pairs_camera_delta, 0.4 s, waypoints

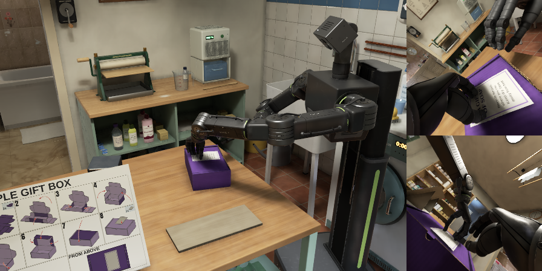R 80 18 1532, -74 67 -6, -53 -65 -55, 14, tips 12 26 104, 18 53 105, 4 53 105, -11 53 102, -23 55 92. L -19 79 1486, 2 91 42, 34 39 -86, 34, tips 13 -16 104, 18 -63 105, 3 -63 105, -11 -64 103, -23 -66 92. Base. Camera 765, -3 -91 -41

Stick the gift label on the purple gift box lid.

R: position x=-11 y=-45 z=+45 rotation rx=+4.8 ry=-10.8 rz=-15.2 grip=+1 thumb thumb_x=+0 thumb_y=+0 thumb_z=+0 index index_x=+0 index_y=+0 index_z=+0 middle middle_x=+0 middle_y=+0 middle_z=+0 little little_x=+0 little_y=+0 little_z=+0 | L: position x=+0 y=+8 z=+3 rotation rx=-0.3 ry=+0.5 rz=+0.1 grip=+2 thumb thumb_x=+1 thumb_y=-1 thumb_z=+0 index index_x=+0 index_y=-1 index_z=+0 middle middle_x=+0 middle_y=-6 middle_z=+2 ring ring_x=+0 ring_y=+0 ring_z=+0 little little_x=+0 little_y=+0 little_z=+0 | base forward=+0 left=+0 turn_left=+0.0
